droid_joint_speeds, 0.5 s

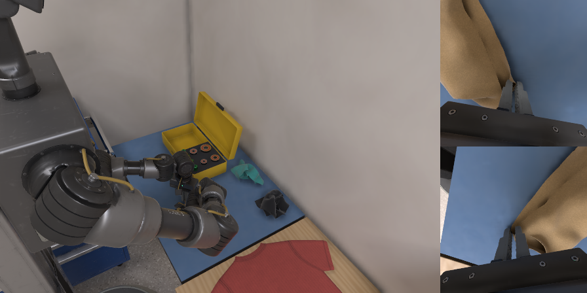R joints 46 5 -90 66 -64 -37 14, 405 -47 14, 0 0 -100, 79 61 0, 9. L joints 9 -4 -16 76 12 -85 -139, 453 153 13, 0 0 -100, -60 80 0, 7. Torso joints 931. Base. Camera 88 -672 1072, 41 64 -65, 85 -52 3

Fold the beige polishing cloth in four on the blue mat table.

[0.01, -0.02, 0.00, -0.04, 0.01, 0.01, -0.02, 0.95, 0.01, 0.00, -0.01, -0.03, -0.01, 0.01, 0.00, 0.94, 0.000, 0.000, 0.000, 0.000]
